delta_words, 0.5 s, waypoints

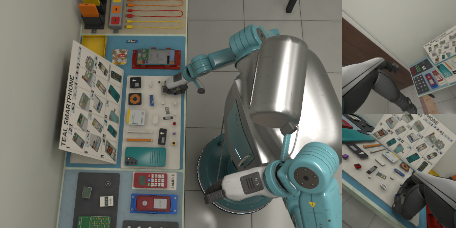R -35 1465 581, 0 99 -12, -100 0 1, 0, tips 18 36 107, 18 57 108, 6 44 74. L 111 813 99, 0 100 0, 97 0 24, 96, tips 15 12 123, 21 -106 124, 4 -106 125. Base. Camera 2296, -3 95 32, 100 4 0

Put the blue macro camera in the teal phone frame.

R up 12t501502497i501497498m500500495 L right 0
